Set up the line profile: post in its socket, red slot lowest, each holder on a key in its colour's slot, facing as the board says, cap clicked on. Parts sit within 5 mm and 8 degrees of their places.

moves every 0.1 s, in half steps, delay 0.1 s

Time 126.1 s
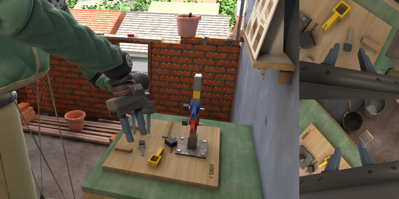C526 R495609414527593474431500428042e420494337 L496649484505581442400500492047e427638618

hold
L496506495
L497516492
L498530488
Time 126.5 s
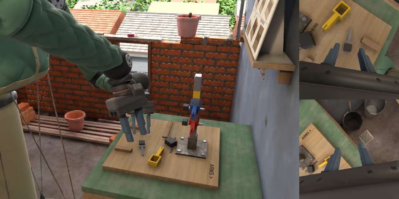C526 R494609414527593474431500428042e420494337 L496649483505581441400500492047e427638618

L497538486
L497540486
L499532490
L498520494
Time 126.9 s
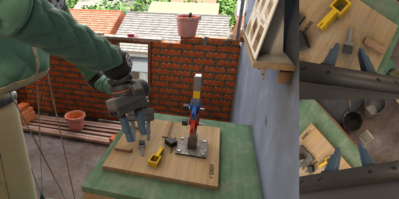C526 R495609414527593474431500428042e420494337 L496657481504581441400500492047e425639616

R497498499 L497510497
hold
hold
L497498499500500500460
